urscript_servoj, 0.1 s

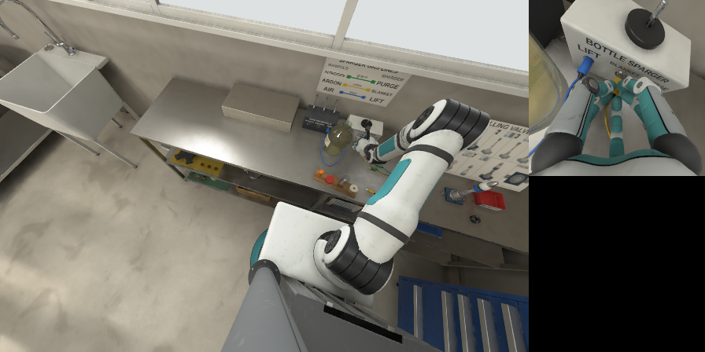R joints 16 61 99 -32 -33 134, 736 -122 65, 77 7 -63, -24 -88 -40, 14, tips 0 -14 147, 14 -5 146, 8 12 146, -9 13 147, -15 -4 147. Torso joints 806. Base. Camera -2 206 909, 38 13 -92, 33 -94 0
servoj([0.2843, 1.0615, 1.7342, -0.5501, -0.5802, 2.3421])
rq_move(233)
set_thumb([0.000, -0.014, 0.147])
set_index([0.014, -0.005, 0.146])
set_middle([0.008, 0.012, 0.146])
set_ring([-0.009, 0.013, 0.147])
set_little([-0.015, -0.004, 0.147])
set_torso([0.806])
set_base([0.000, 0.000, 0.0000])

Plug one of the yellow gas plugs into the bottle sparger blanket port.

servoj([0.2791, 1.0644, 1.7091, -0.5576, -0.5646, 2.3581])
rq_move(236)
set_index([0.014, -0.004, 0.146])
set_middle([0.008, 0.012, 0.147])
set_ring([-0.012, 0.002, 0.143])
set_little([-0.007, 0.004, 0.142])
set_base([0.000, 0.000, 0.0001])
